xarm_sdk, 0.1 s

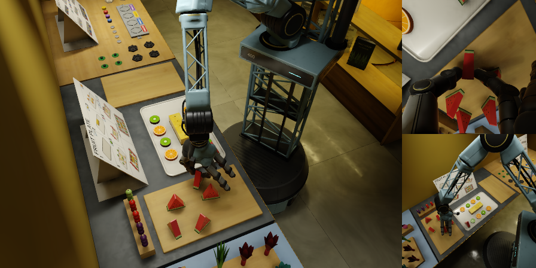R 677 59 88, -1 0 -100, -29 96 0, 18, tips 0 -24 176, 30 117 163, 0 18 178, -30 118 163. Base. Camera 1249 510 1129, -52 -41 -75, -62 79 0
arm.set_servo_cartesian([676.9, 58.8, 88.3, 179.9, -0.3, -163.4])
arm.set_gripper_position(103)
arm.move_thumb(0.0, -23.8, 175.6)
arm.move_index(30.3, 117.4, 163.1)
arm.move_middle(0.0, 18.0, 177.8)
arm.move_ring(-30.3, 117.6, 162.8)
base.move(0.0, 0.0, 0.0)

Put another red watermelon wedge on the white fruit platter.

arm.set_servo_cartesian([663.0, 44.2, 114.2, 179.9, -0.3, -170.9])
arm.set_gripper_position(22)
arm.move_thumb(0.0, -20.3, 174.9)
arm.move_index(30.3, 111.4, 167.1)
arm.move_middle(0.0, 12.8, 176.3)
arm.move_ring(-30.3, 110.7, 167.8)
base.move(0.1, 0.0, 0.0)
